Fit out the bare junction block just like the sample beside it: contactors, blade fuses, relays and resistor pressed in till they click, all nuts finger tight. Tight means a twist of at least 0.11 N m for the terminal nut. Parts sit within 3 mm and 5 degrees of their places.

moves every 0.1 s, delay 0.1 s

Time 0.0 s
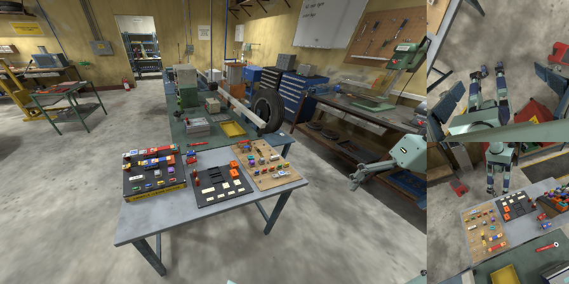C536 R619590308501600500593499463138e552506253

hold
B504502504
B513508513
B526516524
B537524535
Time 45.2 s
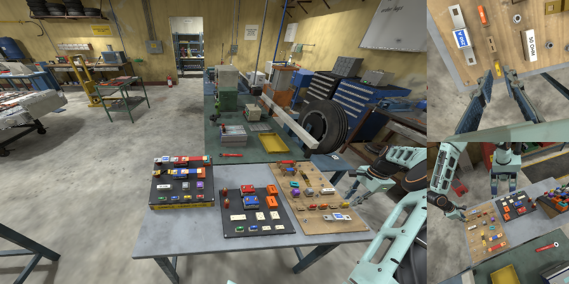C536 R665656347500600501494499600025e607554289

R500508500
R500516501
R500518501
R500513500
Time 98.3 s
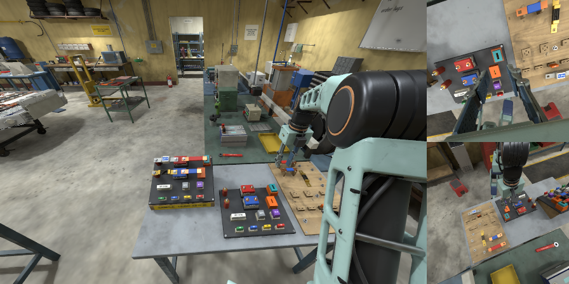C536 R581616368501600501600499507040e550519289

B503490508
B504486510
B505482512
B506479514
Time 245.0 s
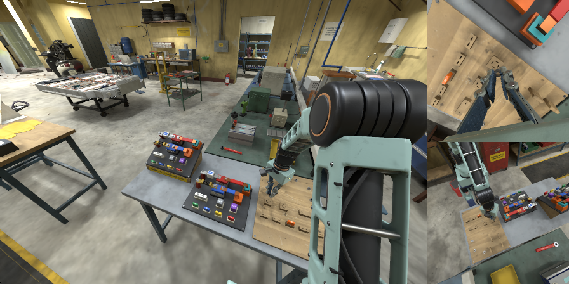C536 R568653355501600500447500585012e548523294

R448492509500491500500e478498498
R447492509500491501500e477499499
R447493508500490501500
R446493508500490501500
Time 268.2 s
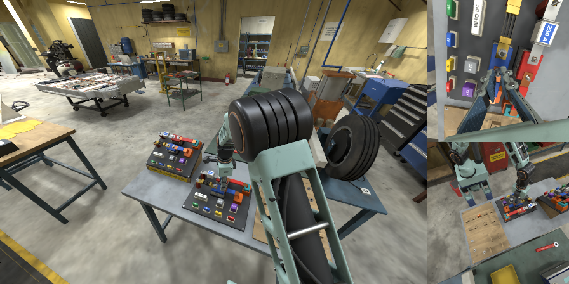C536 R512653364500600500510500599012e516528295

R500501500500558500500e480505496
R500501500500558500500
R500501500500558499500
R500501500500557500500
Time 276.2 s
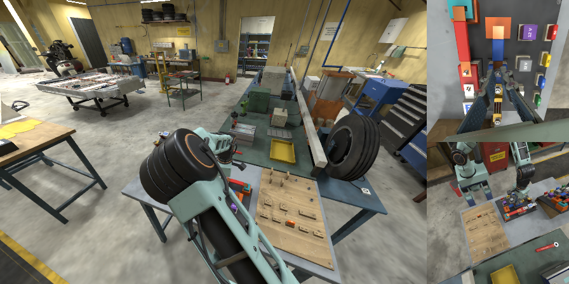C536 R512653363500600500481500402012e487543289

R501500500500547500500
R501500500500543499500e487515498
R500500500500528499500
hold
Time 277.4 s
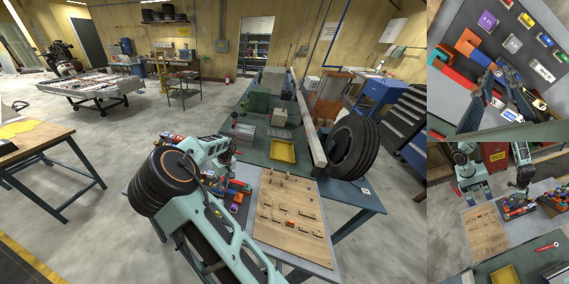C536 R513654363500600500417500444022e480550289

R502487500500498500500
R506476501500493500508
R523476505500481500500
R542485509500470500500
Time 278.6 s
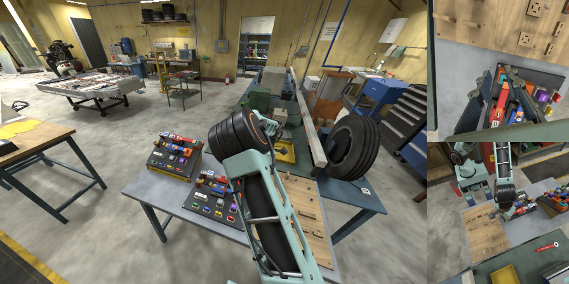C536 R561644374500600499518500402030e512541307

R556500512500463499500
R555500512501463500500
R554500512501464500500e542511513
R554500512501464500500e541514512
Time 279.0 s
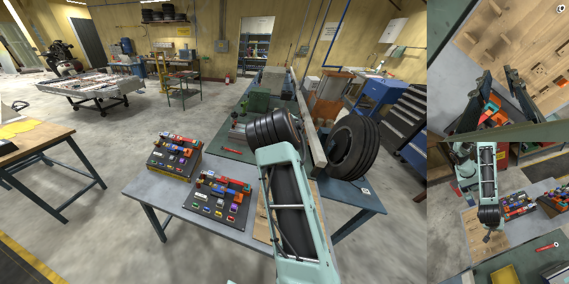C536 R585644379500600499567500426030e532543314

R554501512501464500500
R554503512501464500500
R553510511501463499500
R549518511501464499500
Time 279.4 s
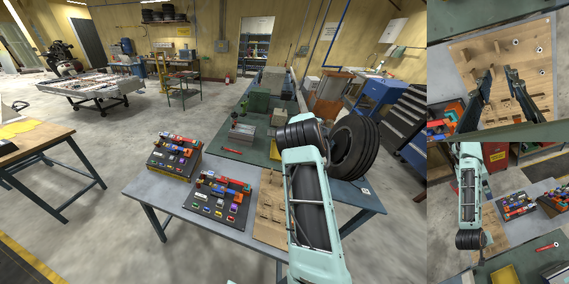C536 R609645385500600499596500472030e552551319

R538529509501466500500
R525536505501469500500
R513532503501477499500
R504522502501485499500
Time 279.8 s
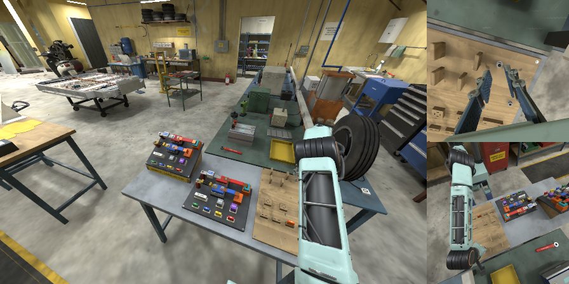C536 R624658387500600499598500520030e569564322

R500511501501493500500
hold
hold
R500499501500500499500
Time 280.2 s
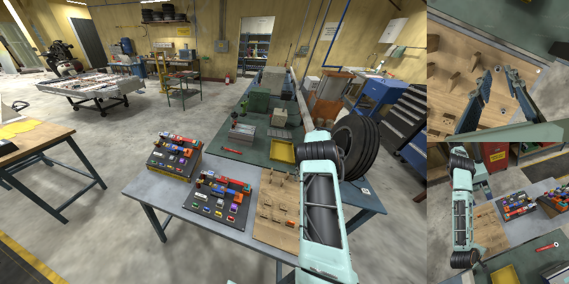C536 R624662388500600500595500530030e571568322

R500500500
R500500500500500500500
R500501500
R500506500500501500500
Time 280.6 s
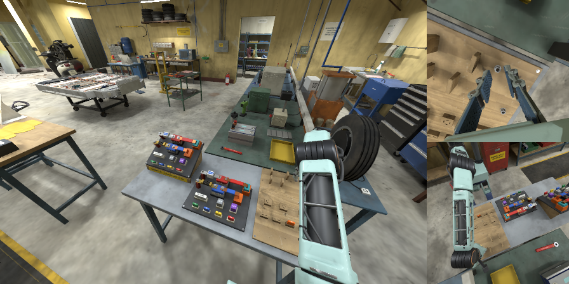C536 R624662388500600500595500530030e571567322

R499512501500502500500e497509504
R499514501
R500512500
R501506499
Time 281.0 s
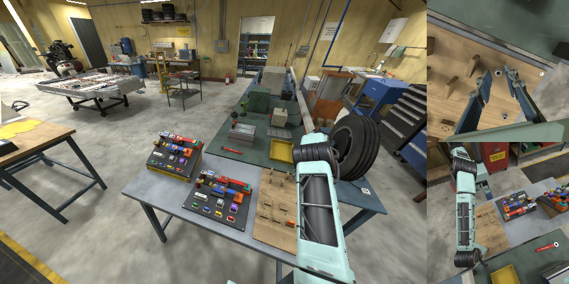C536 R624666388500600500596500528030e570570323

R500503499
hold
hold
R501500500500500500470
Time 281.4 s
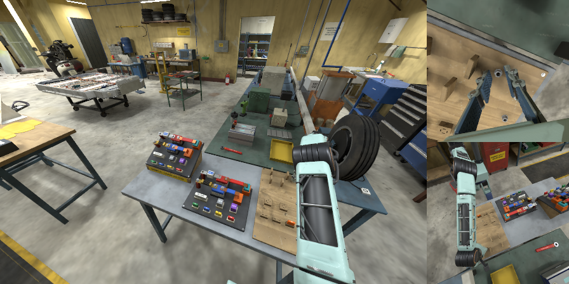C536 R624668388500600500596500528030e570571324

hold
hold
hold
hold
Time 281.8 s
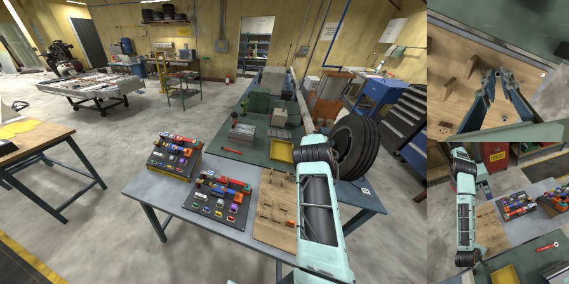C536 R624668388500600500596500528012e570571324

hold
hold
hold
R500489500
R498477500500499500500
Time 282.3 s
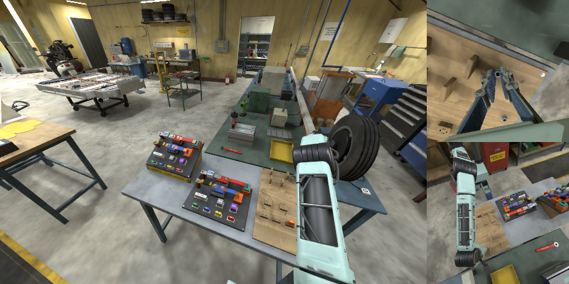C536 R624668388500600500596500528012e570571324

R491466499500491500500
R481462499500482500500
R467469498499477500500
R456482496499474500500
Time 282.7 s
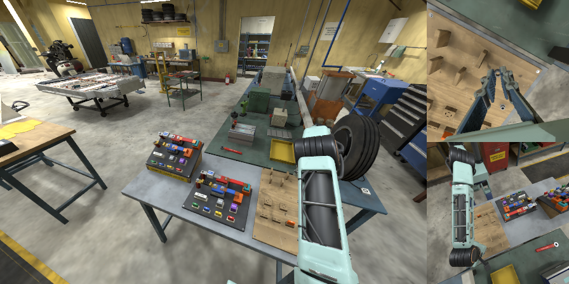C536 R620655388500600501591499541012e567561321

R450492496499472500500
R448495496499472500500
R449497496499473500500e472479491
R449497496500473501500e474481490
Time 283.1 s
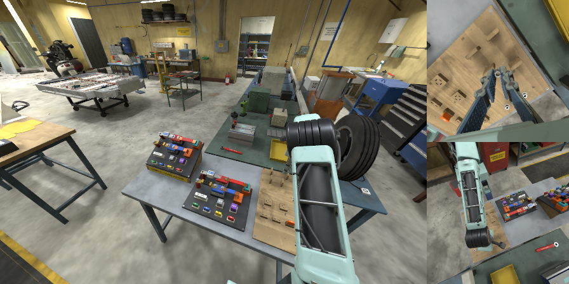C536 R597649386501600500563499577012e551546316

R449497496500472501500
R449497496499473500500
R449497496499473500500
R448497496500472501500
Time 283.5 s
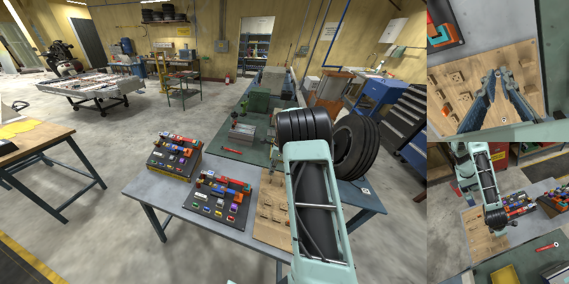C536 R577648384501600500531499595012e544540312

R449497495500472501500
R449497495500473500500
R449498496499473500500e481493492
R449498496499472500500e481495493
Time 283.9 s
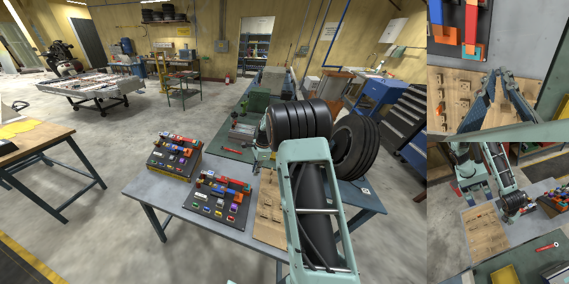C536 R552647382500600501484499599012e534533307

R449497496500473501500e484495493
R450497496500473501500
R453500496500475501500
R459502497500478501500
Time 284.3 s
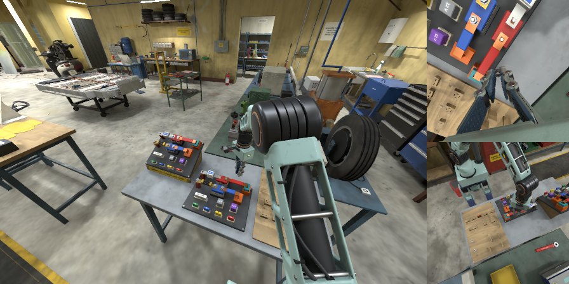C536 R532646381500600500450500586012e529532304

R471505498500483500500
R484507499500490500500
R493507500500495501500
R498504500
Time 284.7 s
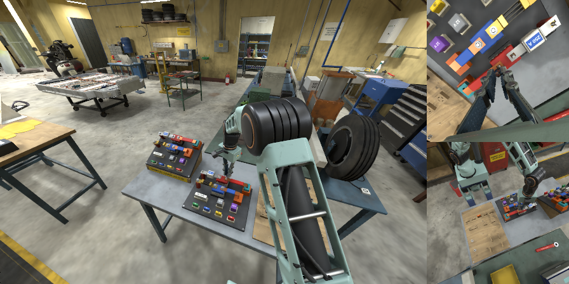C536 R519648380500600500429500570012e526533304

R500502499
hold
hold
hold
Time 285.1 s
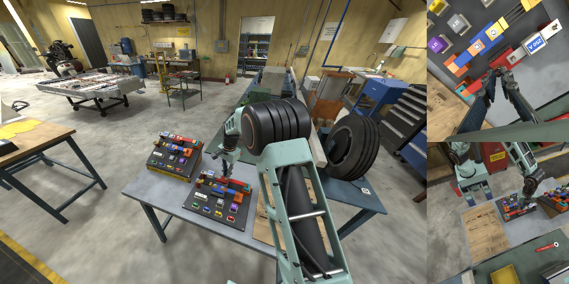C536 R518649379499600500428499570012e526533305

R500501500
R500503500
R500504500
R500504500
R500503500
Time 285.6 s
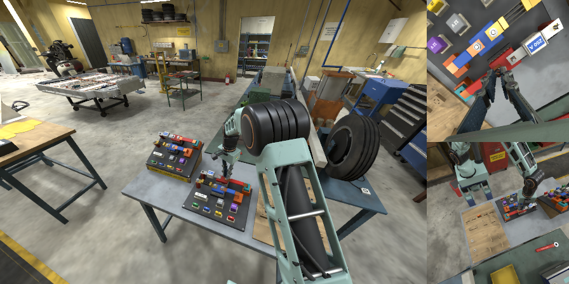C536 R518650379499600500428499570012e526534305

R500503500
R500504500
R500504500
hold
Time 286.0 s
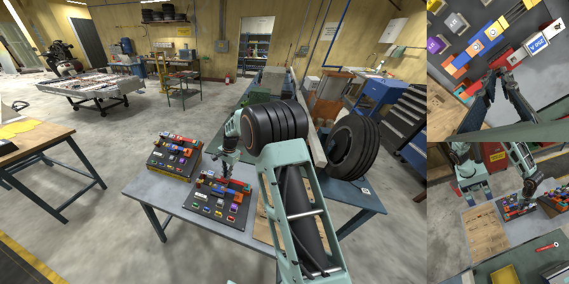C536 R518652379500600500428499570012e526534306

R501501500
hold
hold
R501501500500524500500
R500501500500548499500e483503498
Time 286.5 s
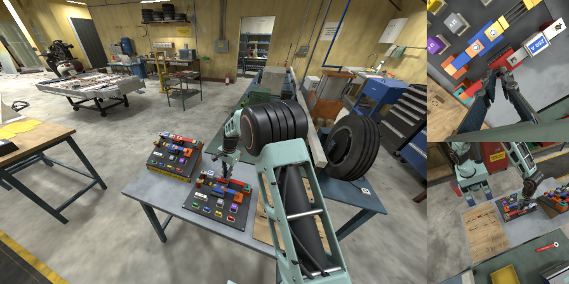C536 R518652379499600500431499572012e526534306

R500501500500558499500
R501501500500558499500
R501501500500558500500e480506498
R501501500499558500500
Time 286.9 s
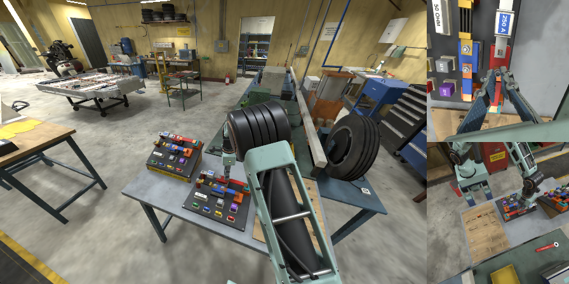C536 R518652379500600501509499600012e519535305

R501501500499558499500
R501501500499559499500
R501501500500558499500e480508498
R501501500500558499500
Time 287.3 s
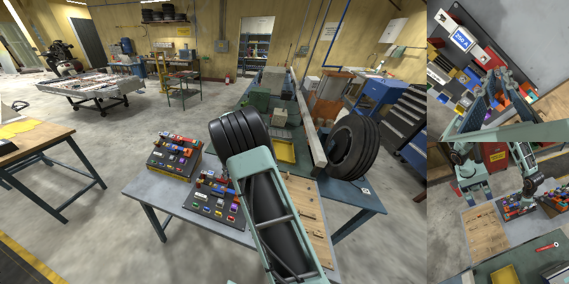C536 R518652379500600500582500557012e512538304

R501501500500558499500
R501501500500558500500e482510498
R500501500500558500500
R500501500499558499500
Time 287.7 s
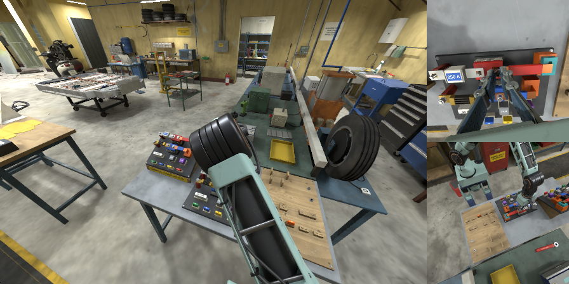C536 R518652379499600500596501473012e504541303

R500501500499558500500e482513499
R500501500500558500500
R500501500500558499500
R500501500500557499500
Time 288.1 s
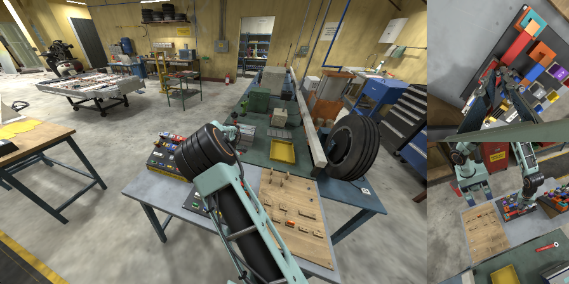C536 R519653379500600500531500405012e495548302

R500501500500557500500e485514498
R500501500500558500500
R500501500500558499500
R500501500500558499500e486516499
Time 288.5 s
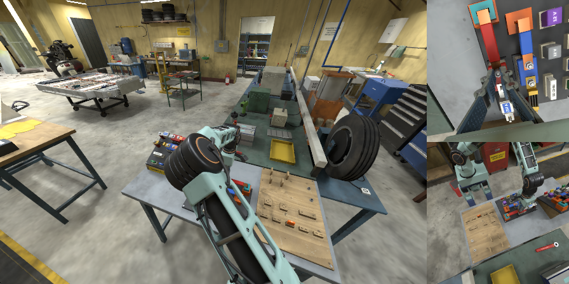C536 R519652379500600500447500415012e490553301

R500501500500558500500
R500501500500554500500
R500501501499533499500
hold
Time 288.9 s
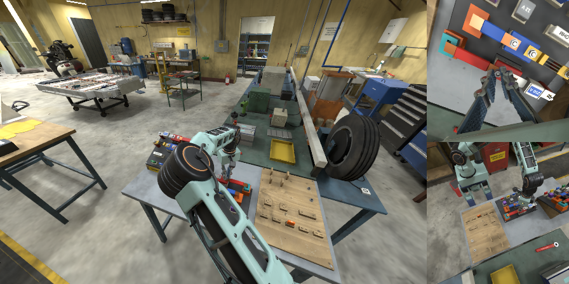C536 R519653379500600499404500472012e486558301

R500501501500502500500
hold
hold
R500501500500499500510
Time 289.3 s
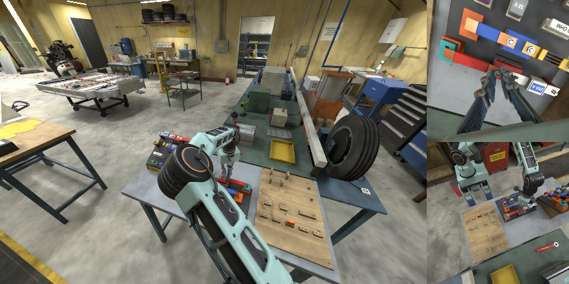C536 R519653379500600499404500474012e486558301

hold
hold
hold
R500499500500496500500e499501500
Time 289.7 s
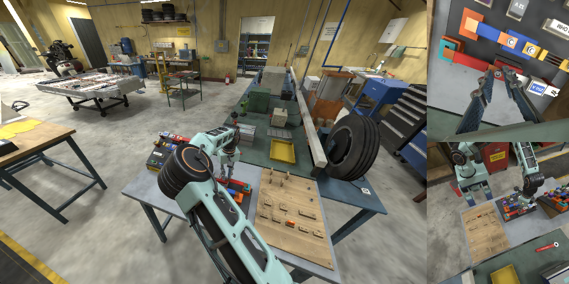C536 R519653379500600499404500473022e486558301

R500497501500476500500e502495499
R500495500500454500500
R501495500500444500500e511484499
R500498500500442500500e511487500
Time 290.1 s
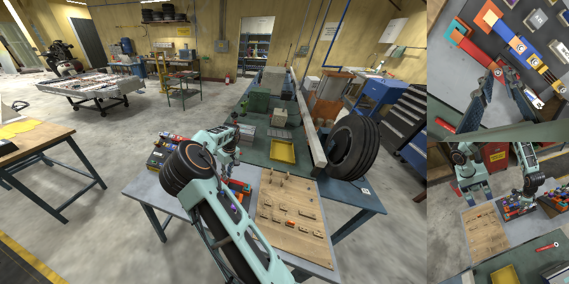C536 R519651379500600499434500425022e488554301

R500500500500443500500
R500500500500442501500e513487501
R500500500500442501500
R500500500500443500500
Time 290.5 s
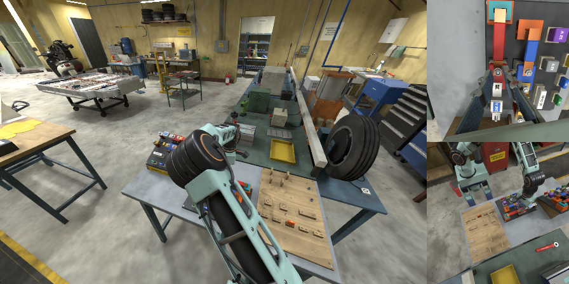C536 R519651379500600500516500401022e494548301

R500500500500443500500
R500500500500443500500e513489501
R500500500500442500500
R500500500500442500500
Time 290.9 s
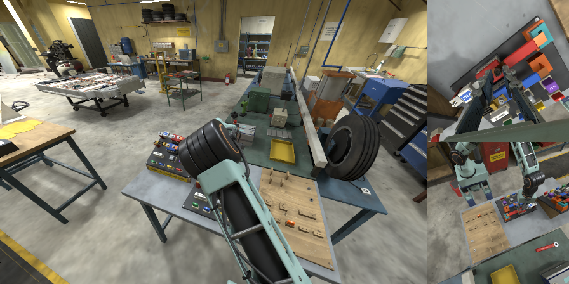C536 R518651379500600500579500439022e499544302

R501500500500443500500e515491502
R500499500500442500500
R499499500500442500500
R500500500500443500500e516493502
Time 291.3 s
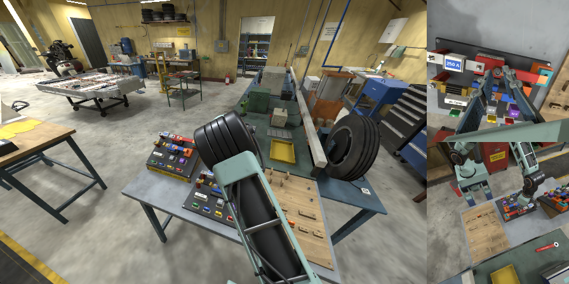C536 R518651379500600500598500522022e506540302

R500500500500442500500
R500500500500443500500
R501500500500443500500e516495503
R500500500500443500500
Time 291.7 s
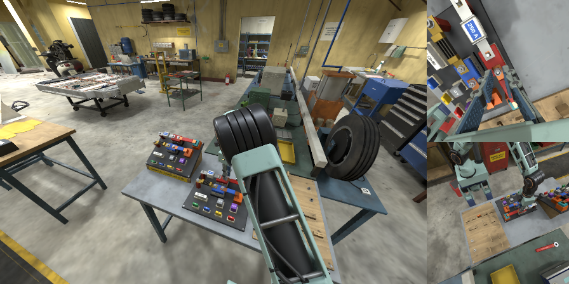C536 R518651379500600500535499593022e515536304

R499501500500443500500
R500502500500443500500
R501503500500442500500e515499504
R500503500500446500500
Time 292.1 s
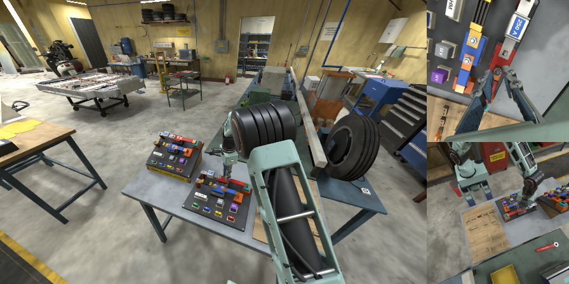C536 R518651380500600501462500592022e521535305

R499502500500466500500
R500500500500489500478
hold
hold
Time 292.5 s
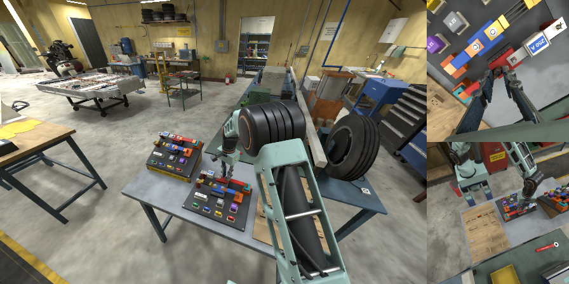C536 R518652380500600501428500569018e525534306

hold
hold
hold
R500500500500504500500
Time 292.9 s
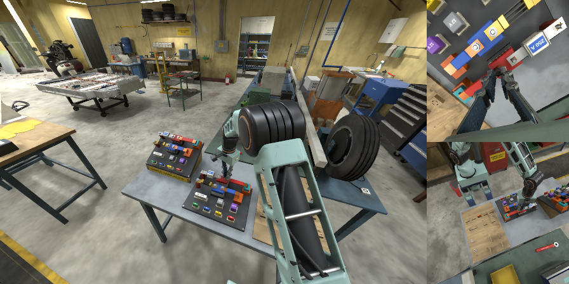C536 R518652380500600501428500570012e525534306

R500501500500524500500
R500501500500546500500
R500501500500556500500e482503498
R500501500500557500500
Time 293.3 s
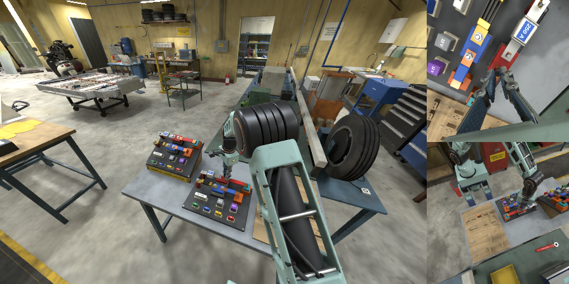C536 R518652380500600500467500595012e522535305

R500501500500557500500
R500501500500558500500e481506498
R500501500500557500500
R500501500500558500500
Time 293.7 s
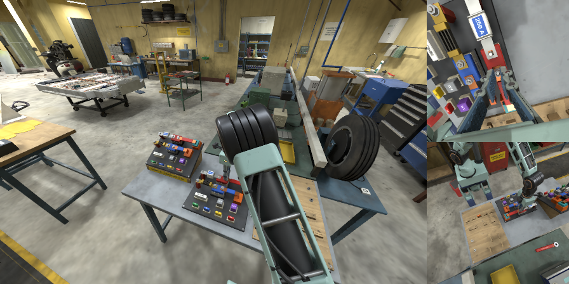C536 R518652379500600500551500586012e515537304

R500501500500558500500e481509498
R500501500499557500500
R500501500499557500500
R500501500500558500500
